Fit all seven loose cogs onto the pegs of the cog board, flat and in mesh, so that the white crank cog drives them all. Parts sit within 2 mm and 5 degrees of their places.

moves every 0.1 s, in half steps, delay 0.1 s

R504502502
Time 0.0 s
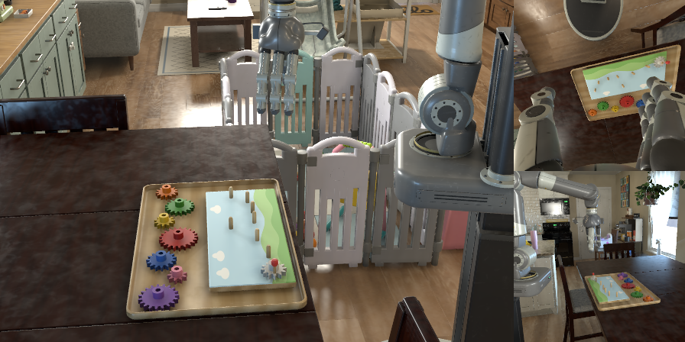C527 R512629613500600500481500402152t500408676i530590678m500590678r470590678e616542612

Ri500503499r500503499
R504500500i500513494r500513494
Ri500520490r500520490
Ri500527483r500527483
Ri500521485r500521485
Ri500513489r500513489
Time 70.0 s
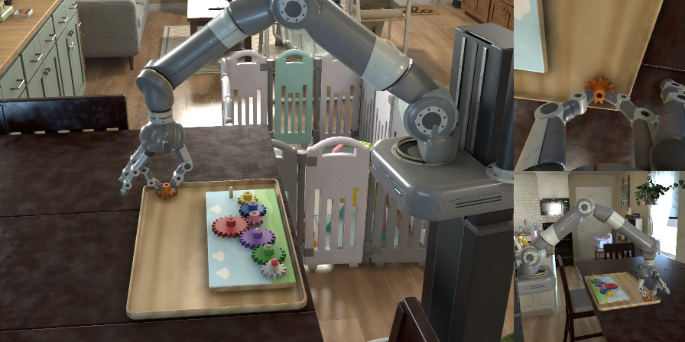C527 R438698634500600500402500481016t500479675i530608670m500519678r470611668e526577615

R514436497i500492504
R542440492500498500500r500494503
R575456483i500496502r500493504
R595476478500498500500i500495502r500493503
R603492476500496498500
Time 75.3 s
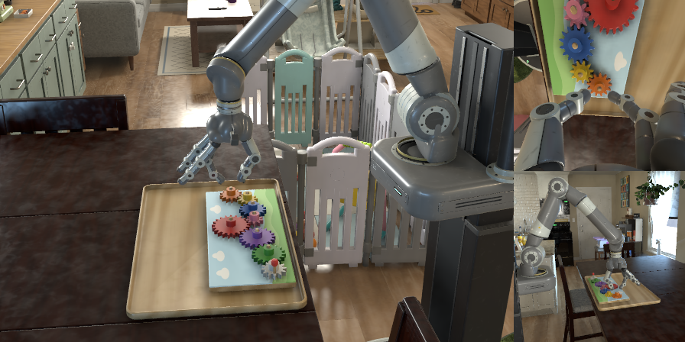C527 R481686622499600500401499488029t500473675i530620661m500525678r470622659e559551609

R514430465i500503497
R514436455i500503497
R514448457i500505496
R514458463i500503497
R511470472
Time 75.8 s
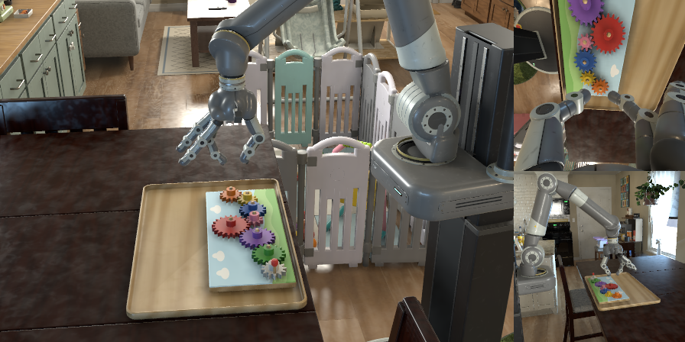C527 R484668612499600500401499489029t500473675i530620661m500525678r470624657e573546607

R509482482i500505496
R504492490i500503497
hold
Ri500505496
Ri500505496
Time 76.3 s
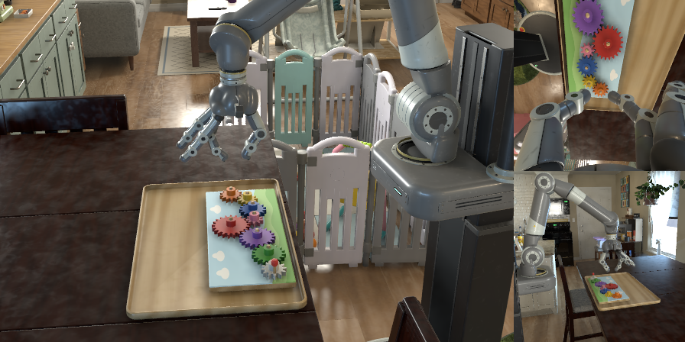C527 R484665608499600500401499489029t500473675i530617663m500525678r470624657e577545606

hold
Ri500505496
hold
hold
hold
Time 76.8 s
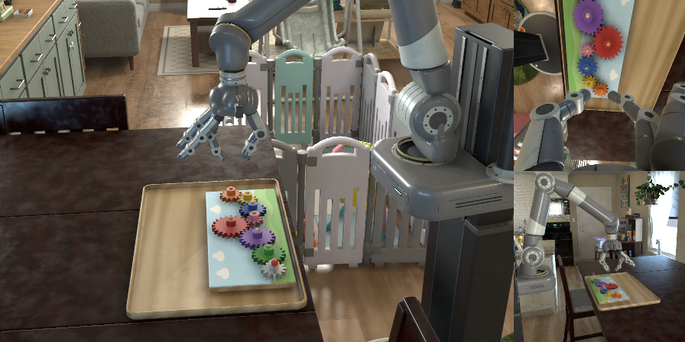C527 R484665608499600500401500489029t500473675i530623659m500525678r470624657e577545606

hold
hold
hold
hold
hold
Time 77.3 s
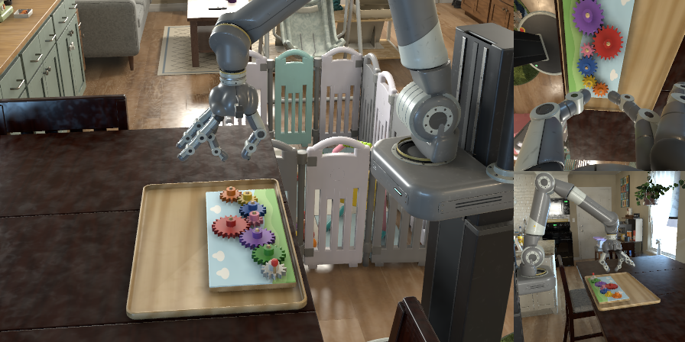C527 R484665608499600500401500489029t500473675i530623659m500525678r470624657e577545606

done
